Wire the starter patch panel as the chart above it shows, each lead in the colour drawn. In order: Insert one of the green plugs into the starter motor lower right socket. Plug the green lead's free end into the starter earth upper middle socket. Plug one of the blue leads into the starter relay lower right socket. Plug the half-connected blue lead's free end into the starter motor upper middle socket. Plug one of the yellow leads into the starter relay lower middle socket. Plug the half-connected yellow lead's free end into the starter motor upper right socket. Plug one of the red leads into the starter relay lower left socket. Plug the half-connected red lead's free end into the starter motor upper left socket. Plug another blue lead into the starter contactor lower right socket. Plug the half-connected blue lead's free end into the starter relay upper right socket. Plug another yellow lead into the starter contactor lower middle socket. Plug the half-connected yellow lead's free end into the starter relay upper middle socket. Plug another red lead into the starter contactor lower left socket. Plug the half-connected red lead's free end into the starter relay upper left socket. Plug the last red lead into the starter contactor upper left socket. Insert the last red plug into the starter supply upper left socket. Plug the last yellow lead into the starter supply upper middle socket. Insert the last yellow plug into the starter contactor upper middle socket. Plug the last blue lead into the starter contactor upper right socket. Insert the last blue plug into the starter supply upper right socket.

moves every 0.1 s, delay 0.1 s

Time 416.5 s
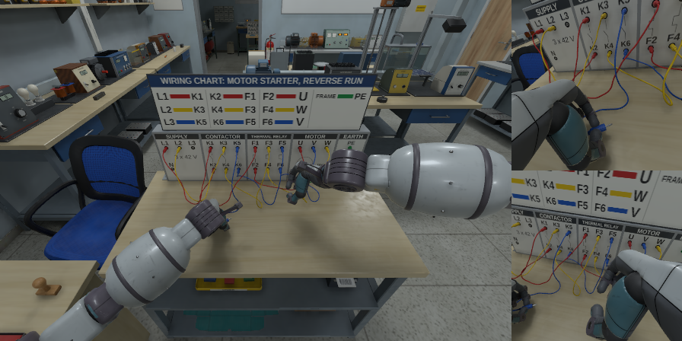C538 R524629378458591504509500600013t524535633i526582636m509554592e642557291 L466678380526595516550501414000t525457633i528432636m509444578e386642265 E500538

L504520495t502487493i502513492m500500499e501504494
L501510499t502490495i502509494
hold
L500501500m500500501
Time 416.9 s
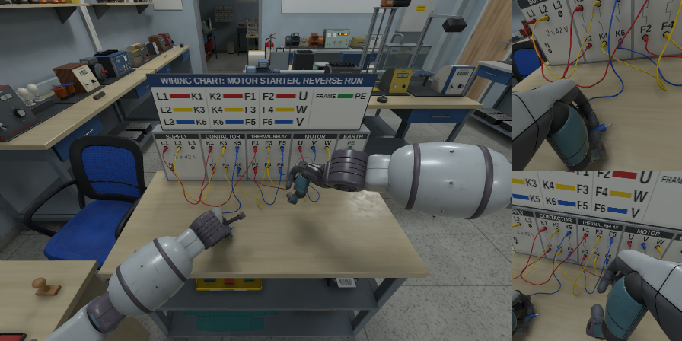C538 R524629378458591504509500600013t524535633i526582636m509554592e642557291 L467683378527595516550500413000t525457633i528432636m509444577e386643263 E500538

hold
L500501500
L500502500
L500504500
L500505500
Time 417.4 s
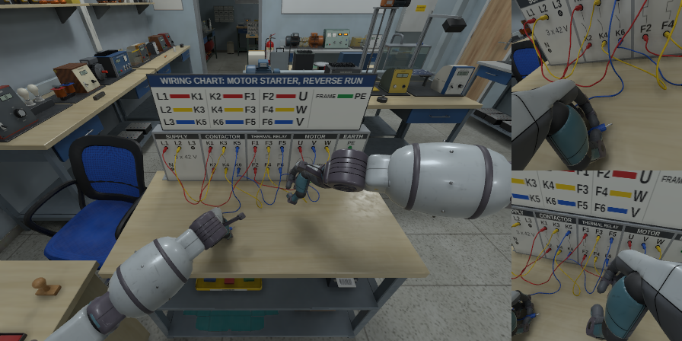C538 R524629378458591504509500600013t524535633i526582636m509554592e642557291 L467684378527595516550500413000t525457633i528432636m509444578e386643263 E500538

L499505500
L500504500
L500500500t501489495i501511494
Lt501487494i501513493
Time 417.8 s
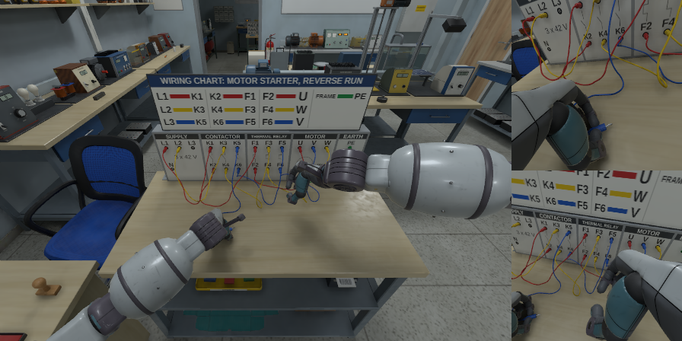C538 R524629378458591504509500600013t524535633i526582636m509554592e642557291 L467685379527595516550500413000t525457633i528431636m509444578e386643263 E500538

hold
hold
hold
hold
Lt502490495i502510494
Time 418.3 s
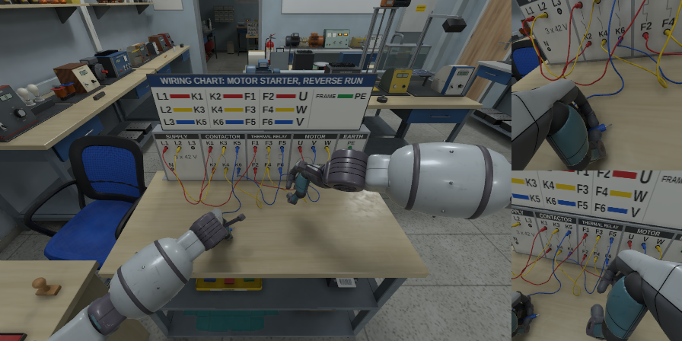C538 R524629378458591504509500600013t524535633i526582636m509554592e642557291 L467685378527595516550500413000t525457633i527432636m509444578e386643263 E500538

Lt501496498i501504498
Lt500501500i500499500
hold
Lt500501500i500499500
Lt500501500i500499500
Lt500503500i499497500
Lt500507500i499491499m500501504
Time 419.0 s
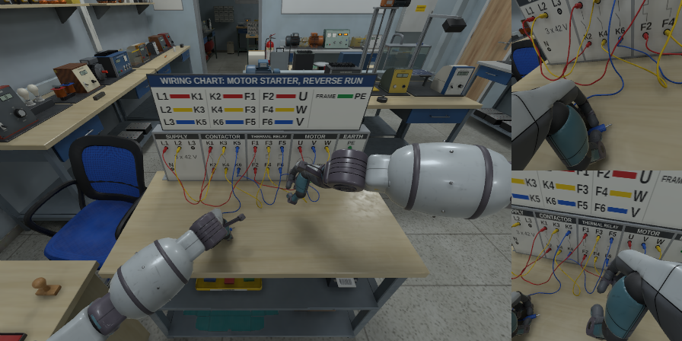C538 R524629378458591504509500600013t524535633i526582636m509554592e642557291 L467685378527595516550500413001t525459633i527430636m509444578e386643263 E500538

Lt500511500i499488499m500501507
Lt500507500i499491499m500500507
Lt499502500i499496500m500500507
Lt500498500m500500507
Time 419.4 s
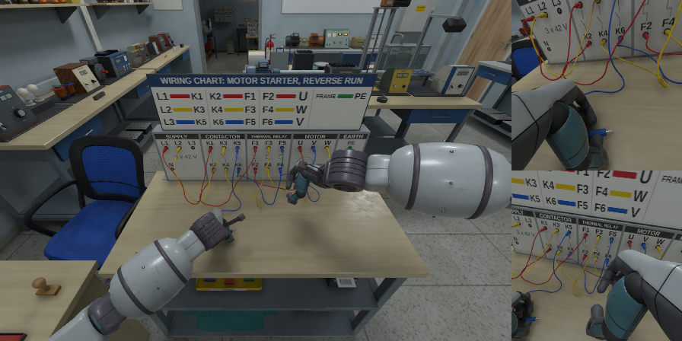C538 R524629378458591504509500600013t524535633i526582636m509554592e642557291 L467685378527595516550500413016t525468633i526419635m509445585e386643263 E500538

Lt500497500m500501506
hold
Lm500501502
hold
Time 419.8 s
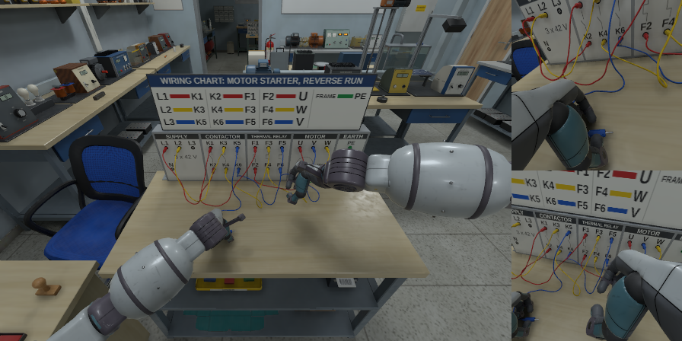C538 R524629378458591504509500600013t524535633i526582636m509554592e642557291 L467685378527595516550500413013t524465633i526418635m509446592e386643263 E500538

hold
L496495499500505500500
L493490498500510501500
L492489499500518500500
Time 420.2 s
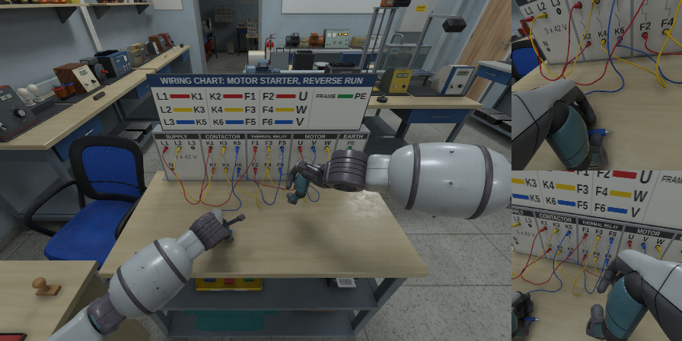C538 R524629378458591504509500600013t524535633i526582636m509554592e641557291 L466684378527595514546500411012t524465633i526418635m509446593e383641262 E500538

L493492498500523500500
L490494498500519500500
L489497497500511499500
L492499497500505499500
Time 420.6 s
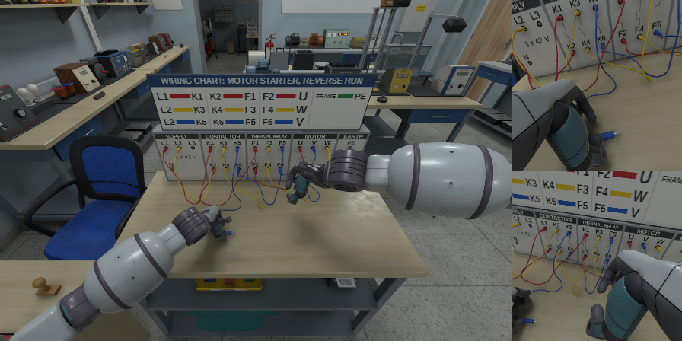C538 R524629378458591504509500600013t524535633i526582636m509554592e642557291 L463681377529595507521501402012t524465633i526418635m509446593e372633262 E500538

hold
hold
hold
hold
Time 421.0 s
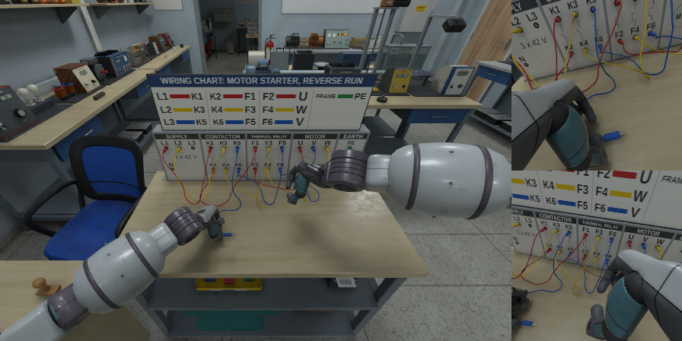C538 R524629378458591504509500600013t524535633i526582636m509554592e642557291 L461680376530595506519501402012t524465633i526418635m509446593e371633262 E500538

hold
hold
hold
hold
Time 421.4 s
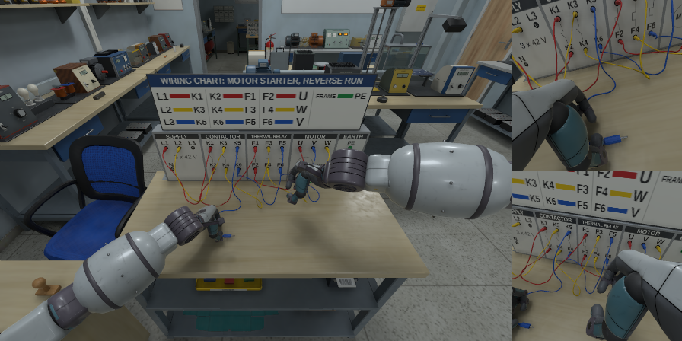C538 R524629378458591504509500600013t524535633i526582636m509554592e642557291 L461680376530595506519501402012t524465633i526418635m509446593e371633262 E500538

hold
hold
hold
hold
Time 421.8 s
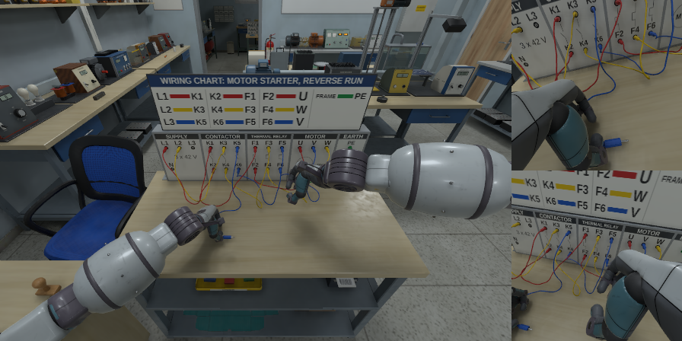C538 R524629378458591504509500600013t524535633i526582636m509554592e642557291 L461680376530595506519501402012t524465633i526418635m509446593e371633262 E500538

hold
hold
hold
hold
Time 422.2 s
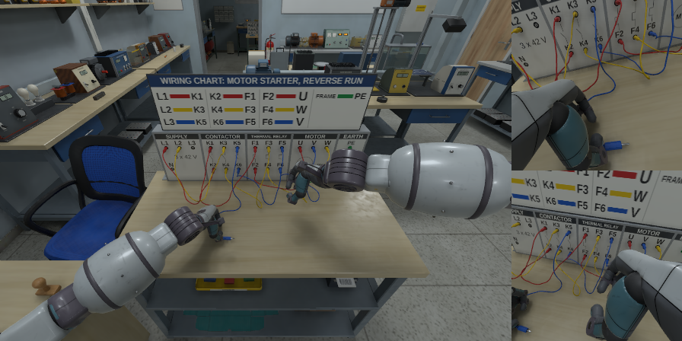C538 R524629378458591504509500600013t524535633i526582636m509554592e642557291 L461680376530595506519501402012t524465633i526418635m509446593e371633262 E500538

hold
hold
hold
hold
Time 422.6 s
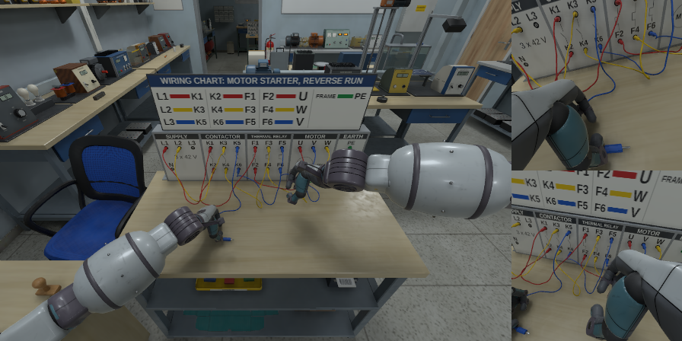C538 R524629378458591504509500600013t524535633i526582636m509554592e642557291 L461680376530595506519501402012t524465633i526418635m509446593e371633262 E500538

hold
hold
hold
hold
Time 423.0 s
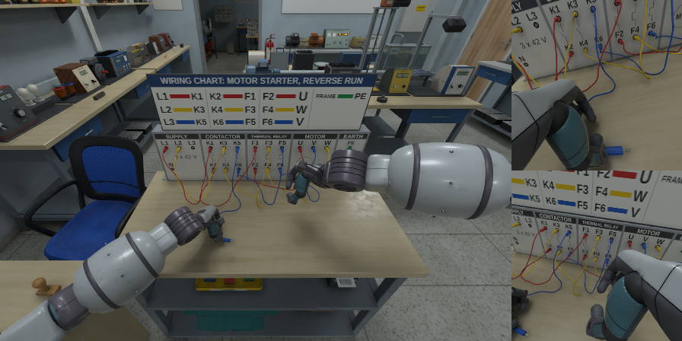C538 R524629378458591504509500600013t524535633i526582636m509554592e642557291 L461680376530595506519501402012t524465633i526418635m509446593e371633262 E500538

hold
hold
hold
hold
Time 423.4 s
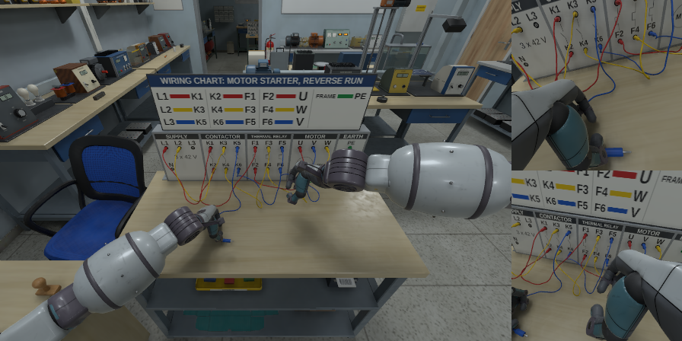C538 R524629378458591504509500600013t524535633i526582636m509554592e642557291 L461680376530595506519501402012t524465633i526418635m509446593e371633262 E500538

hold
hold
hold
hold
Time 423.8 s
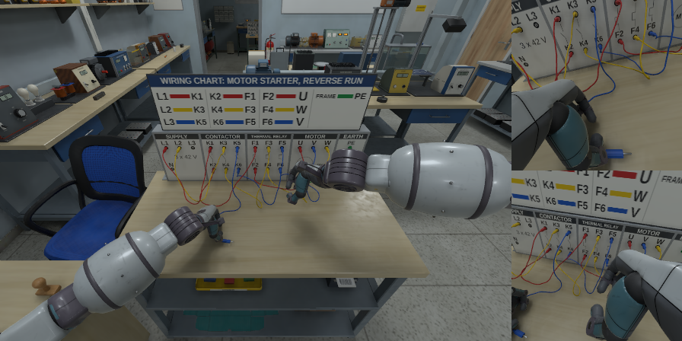C538 R524629378458591504509500600013t524535633i526582636m509554592e642557291 L461680376530595506519501402012t524465633i526418635m509446593e371633262 E500538

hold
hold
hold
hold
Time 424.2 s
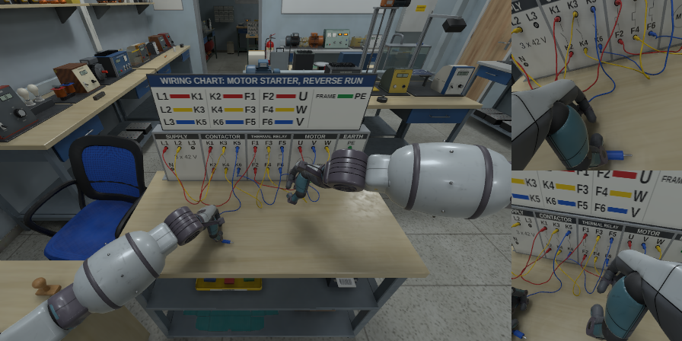C538 R524629378458591504509500600013t524535633i526582636m509554592e642557291 L461680376530595506519501402012t524465633i526418635m509446593e371633262 E500538

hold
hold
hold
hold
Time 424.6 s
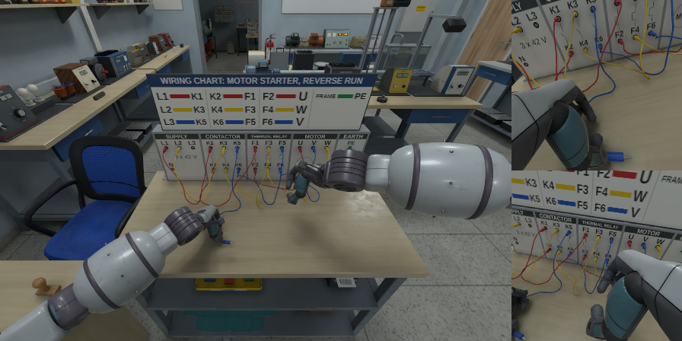C538 R524629378458591504509500600013t524535633i526582636m509554592e642557291 L461680376530595506519501402012t524465633i526418635m509446593e371633262 E500538

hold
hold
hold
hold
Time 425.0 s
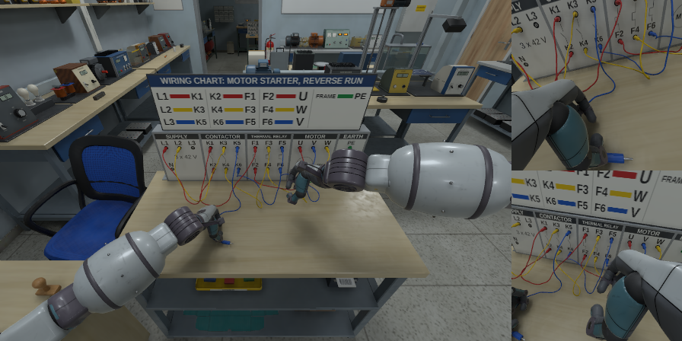C538 R524629378458591504509500600013t524535633i526582636m509554592e642557291 L461680376530595506519501402012t524465633i526418635m509446593e371633262 E500538

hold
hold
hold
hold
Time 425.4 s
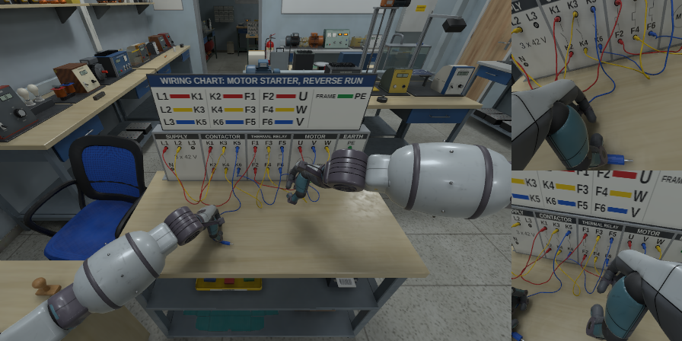C538 R524629378458591504509500600013t524535633i526582636m509554592e642557291 L461680376530595506519501402012t524465633i526418635m509446593e371633262 E500538

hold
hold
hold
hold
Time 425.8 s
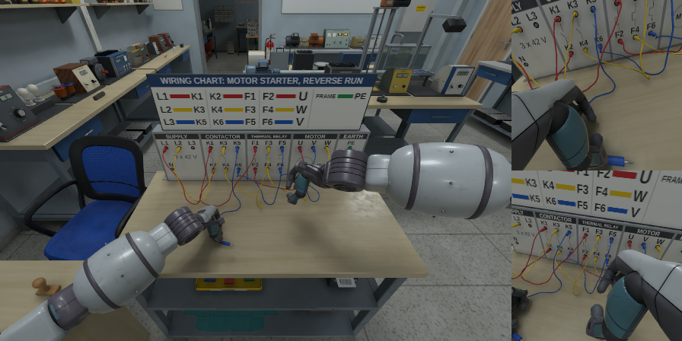C538 R524629378458591504509500600013t524535633i526582636m509554592e642557291 L461680376530595506519501402012t524465633i526418635m509446593e371633262 E500538

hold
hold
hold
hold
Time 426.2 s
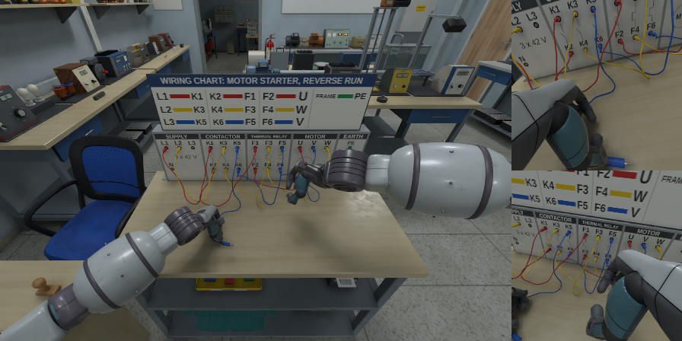C538 R524629378458591504509500600013t524535633i526582636m509554592e642557291 L461680376530595506519501402012t524465633i526418635m509446593e371633262 E500538

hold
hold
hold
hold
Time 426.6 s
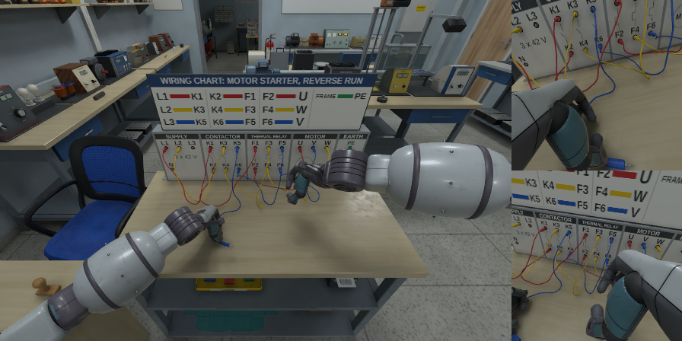C538 R524629378458591504509500600013t524535633i526582636m509554592e642557291 L461680376530595506519501402012t524465633i526418635m509446593e371633262 E500538

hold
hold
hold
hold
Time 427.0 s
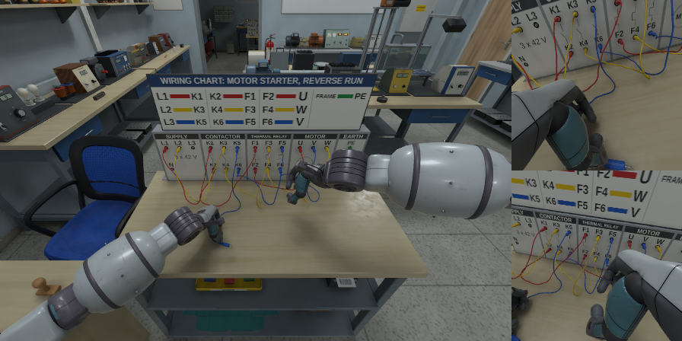C538 R524629378458591504509500600013t524535633i526582636m509554592e642557291 L461680376530595506519501402012t524465633i526418635m509446593e371633262 E500538

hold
L500497494500504500500
L500495488500508500500e485488499
L500495487500516500500e478479501
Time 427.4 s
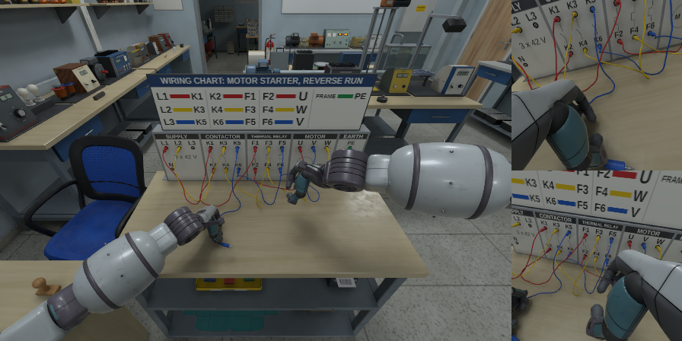C538 R524629378458591504509500600013t524535633i526582636m509554592e642557291 L461680375530595505515501401012t524465633i526418635m509446593e368630261 E500538

L500497489499524500500e477474505
L499498491499527500500e479472507
L500501490500524500500e482475507
L500504488500515499500
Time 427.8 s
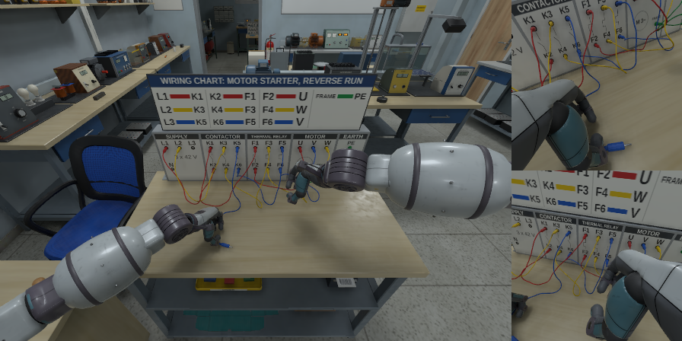C538 R524629378458591504509500600013t524535633i526582636m509554592e642557291 L462679370529595495483500401012t524465633i526418635m509446593e360620264 E500538

L500505486499507499500
L500504489499503499500
hold
hold
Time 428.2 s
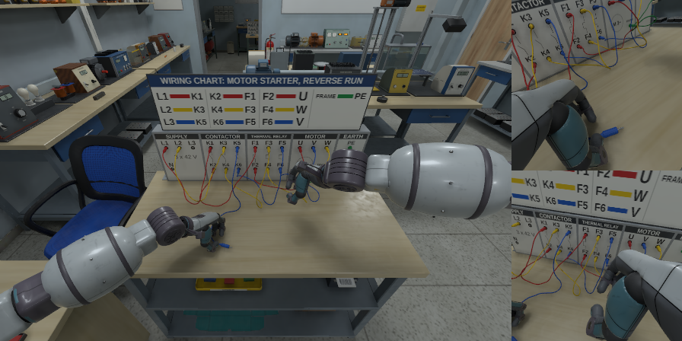C538 R524629378458591504509500600013t524535633i526582636m509554592e642557291 L461680365529595492473500404012t524465633i526418635m509446593e357619262 E500538

L500500501500500500500
L501500500
L504502498
L508505496500501500500
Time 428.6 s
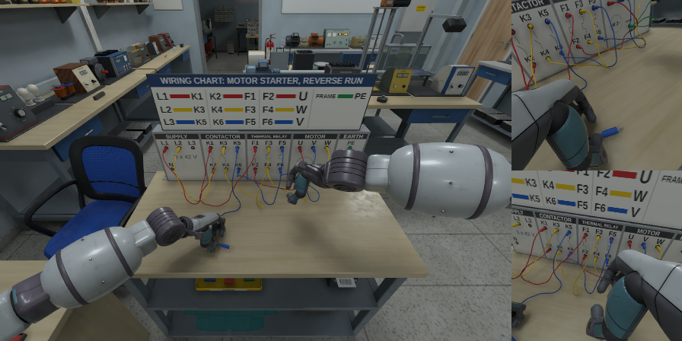C538 R524629378458591504509500600013t524535633i526582636m509554592e642557291 L462680365529595492473500404012t524465633i526418635m509446593e358619262 E500538

L508509496
L506512498500501500500
L503511499500501500500
L502508500
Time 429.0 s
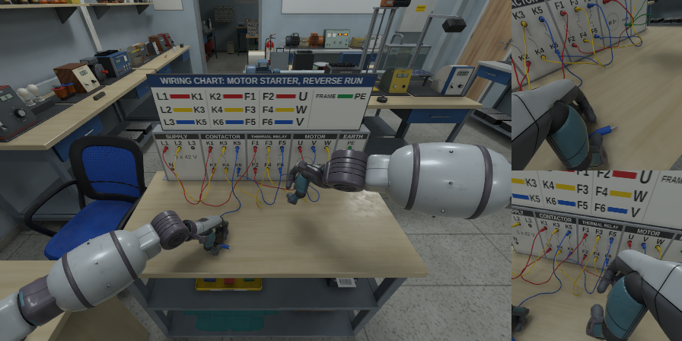C538 R524629378458591504509500600013t524535633i526582636m509554592e641557291 L465685363529595491471500404012t524465633i526418635m509446593e360621262 E500538

L500504500
hold
hold
Lt499501501
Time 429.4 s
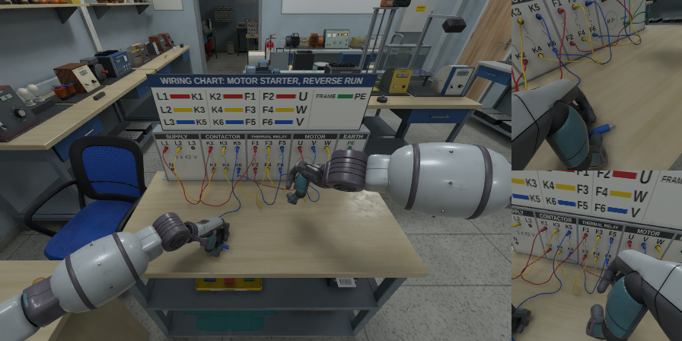C538 R524629378458591504509500600013t524535633i526582636m509554592e642557291 L465686364529595491471500404011t525464633i526418635m509446593e360621262 E500538

Lt499500501i500502500
Lt500497500i501505500
hold
Lt500497500i501505500
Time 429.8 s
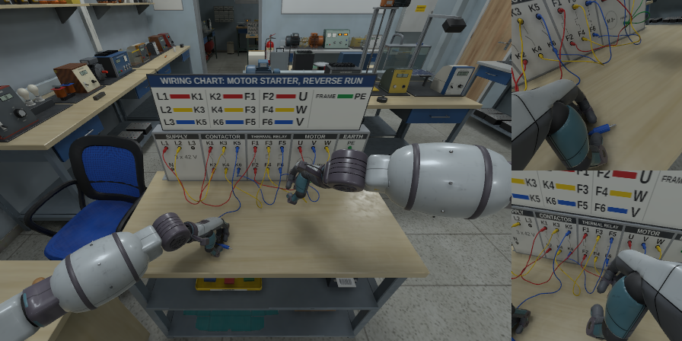C538 R524629378458591504509500600013t524535633i526582636m509554592e642557291 L465686363529595491471500404008t525463633i526422635m509446593e360621262 E500538

Li500505500
Lt499498501i500505500
Lt499498501i500505500
Lt499497500i500505500
